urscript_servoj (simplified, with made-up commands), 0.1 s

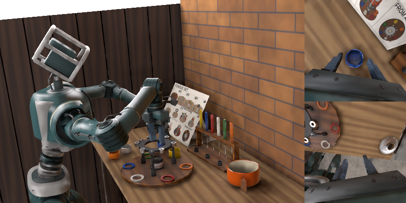R joints 122 77 -98 121 -72 106 -155, 338 -337 277, -1 -1 -100, 35 -94 1, 46. L joints 86 31 -104 90 -116 79 -75, 547 187 56, 29 25 -93, 65 -76 0, 74. Torso joints 381. Base. Camera -104 -1618 803, 31 91 -27, 94 -34 -8
right: servoj([2.1209, 1.3511, -1.7170, 2.1133, -1.2602, 1.8542, -2.7025])
right: rq_move(148)
left: servoj([1.5020, 0.5479, -1.8122, 1.5707, -2.0193, 1.3818, -1.3028])
left: rq_move(83)
set_torso([0.381])
set_base([0.000, 0.000, 0.0000])

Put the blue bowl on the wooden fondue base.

left: servoj([1.4706, 0.5393, -1.8254, 1.5517, -2.0442, 1.3548, -1.2940])
